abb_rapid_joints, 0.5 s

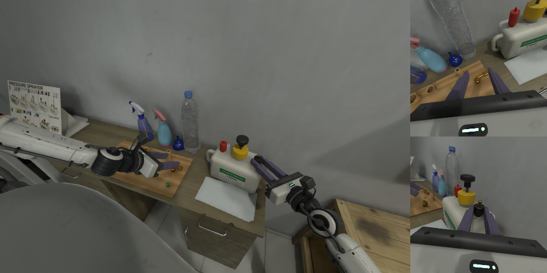R joints 33 18 -55 85 -108 15 -36, 571 107 147, 53 83 -17, 84 -54 0, 29. L joints 27 104 -74 134 -11 -31 -82, 396 408 115, 74 -1 -67, -6 -100 -5, 58. Torso joints 365. Base. Head 36 40. Camera 139 49 594, 62 44 -64, 58 -81 0
T_ROB_R: MoveAbsJ [33.4,18.3,-54.8,85.4,-107.9,15.0,-35.6], vmax, fine, tool0;
T_ROB_R: g_MoveTo 28.7;
T_ROB_L: MoveAbsJ [27.2,103.9,-74.2,134.2,-10.7,-31.1,-81.7], vmax, fine, tool0;
T_ROB_L: g_MoveTo 57.7;
Set_torso [365.4];
Set_base [0.0,0.0,0.0];
Set_head [35.5,40.0];

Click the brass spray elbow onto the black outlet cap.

T_ROB_R: MoveAbsJ [33.3,18.2,-54.7,85.3,-108.0,15.0,-35.5], vmax, fine, tool0;
T_ROB_R: g_MoveTo 0.3;
T_ROB_L: MoveAbsJ [28.9,102.9,-86.2,129.2,-28.8,-28.9,-64.3], vmax, fine, tool0;
Set_head [35.4,40.1];
